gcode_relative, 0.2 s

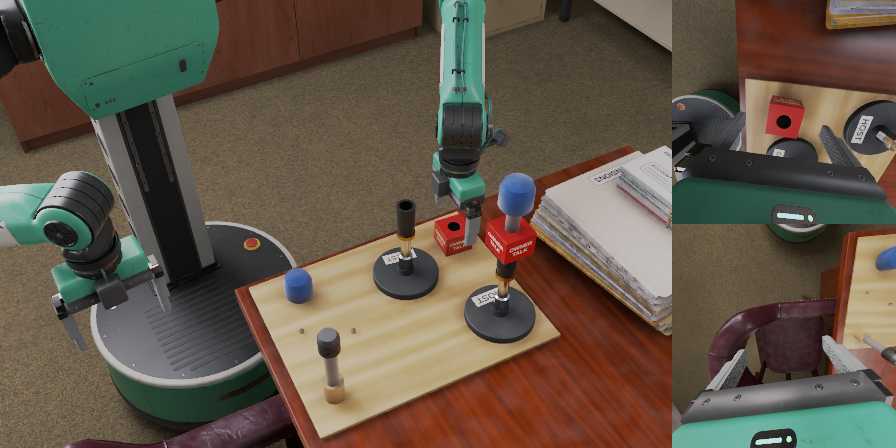R 651 -224 247, 0 0 -100, 0 100 0, 110. L 602 384 76, -1 1 -100, 98 -18 -1, 110. Camera 1372 -248 1036, -64 32 -70, 50 86 -6

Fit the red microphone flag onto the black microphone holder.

T2 G91 G1 X-0.4 Y-1.5 Z-6.2 A0.0 B0.1 C-0.5 S109.6
